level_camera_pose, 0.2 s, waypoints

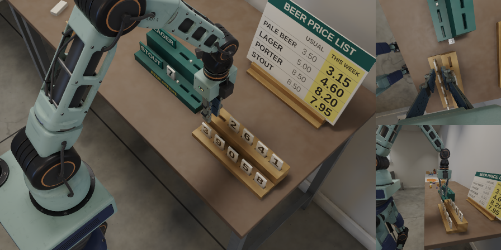R 80 1020 690, 0 100 0, 74 0 67, 20. Base. Camera 1145, 1 84 54, 100 -1 0
R520755423500600500574500567020 B500500500

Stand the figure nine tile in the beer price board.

R525758414500600500574500567020
